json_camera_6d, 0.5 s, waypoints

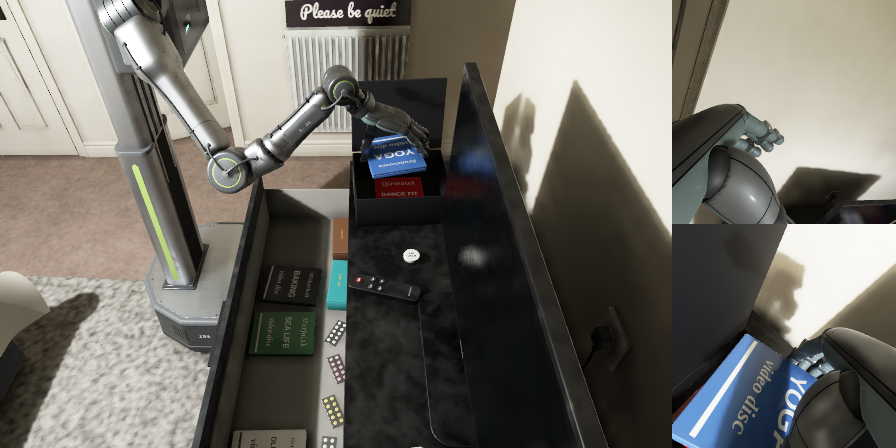R 146 -183 1305, 12 74 67, 99 -17 1, 114, tips 18 -19 144, 25 130 145, 5 130 145, -15 130 142, -33 122 123. L 137 -905 1166, 1 95 -33, -100 3 6, 114, tips 18 13 147, 25 -124 148, 5 -125 149, -15 -125 145, -33 -123 122. Camera 1898, -3 -72 -70
{"right": {"position": [0.146, -0.183, 1.305], "rotation": [-0.120, -0.655, 0.746, 0.986, -0.169, 0.010], "gripper": 0.114, "thumb": [0.018, -0.019, 0.144], "index": [0.025, 0.130, 0.145], "middle": [0.005, 0.130, 0.145], "ring": [-0.015, 0.130, 0.142], "little": [-0.033, 0.122, 0.123]}, "left": {"position": [0.137, -0.905, 1.166], "rotation": [-0.068, -0.324, -0.944, -0.998, 0.029, 0.062], "gripper": 0.114, "thumb": [0.018, 0.013, 0.147], "index": [0.025, -0.124, 0.148], "middle": [0.005, -0.125, 0.149], "ring": [-0.015, -0.125, 0.145], "little": [-0.033, -0.123, 0.122]}}

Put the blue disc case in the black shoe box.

{"right": {"position": [0.176, -0.164, 1.342], "rotation": [-0.028, -0.697, 0.717, 0.999, -0.038, 0.002], "gripper": 0.114, "thumb": [0.018, 0.002, 0.149], "index": [0.025, 0.117, 0.149], "middle": [0.005, 0.127, 0.146], "ring": [-0.014, 0.126, 0.143], "little": [-0.033, 0.124, 0.122]}, "left": {"position": [0.137, -0.905, 1.166], "rotation": [-0.069, -0.322, -0.944, -0.998, 0.028, 0.064], "gripper": 0.114, "thumb": [0.018, 0.013, 0.147], "index": [0.025, -0.124, 0.148], "middle": [0.005, -0.125, 0.149], "ring": [-0.015, -0.125, 0.145], "little": [-0.033, -0.123, 0.122]}}
